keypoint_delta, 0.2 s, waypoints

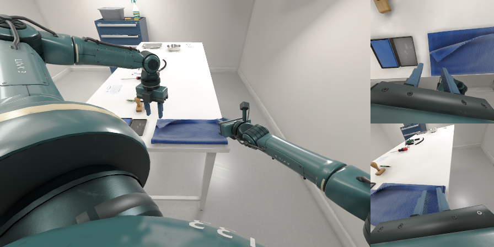R 157 422 495, -28 42 86, 95 -1 32, 22. L -129 385 497, -3 100 -6, 95 1 -32, 45. Camera 1306, 0 66 75, 100 0 0

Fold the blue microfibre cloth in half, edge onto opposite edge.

R499492498495501498507501502 L490473473518501521497501519
